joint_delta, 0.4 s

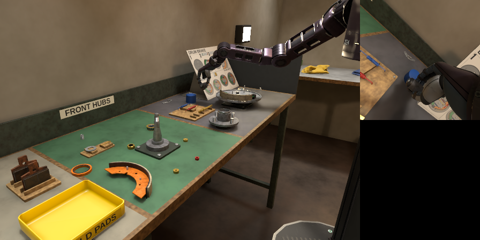R joints 38 37 -19 68 21 -68 34, 602 -393 111, 0 0 -100, 86 -51 0, 18, tips 13 23 104, 19 54 105, 5 54 105, -9 36 47, -18 35 43. Torso joints 790. Base. Camera 593 906 412, 10 -93 -36, -99 -10 0

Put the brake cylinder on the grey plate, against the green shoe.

R268643618700596504524485t502521492i498488496m499489496r500500500l500500500
